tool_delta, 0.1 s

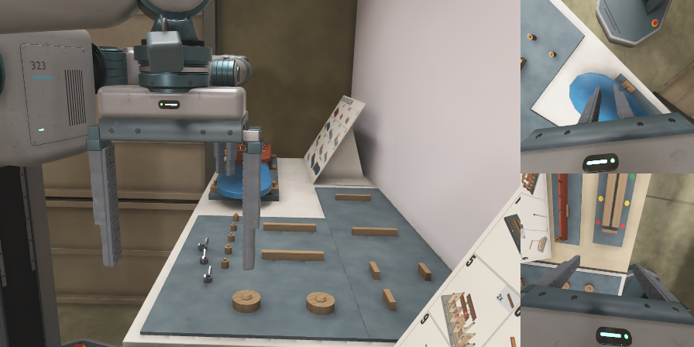R -78 184 399, 0 100 0, -100 0 3, 128. L -92 274 1138, 0 100 1, -76 0 65, 30. Base. Camera 360, 0 24 97, 100 -2 0

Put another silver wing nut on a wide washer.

R500500500 L562453505500501493500 B500500500
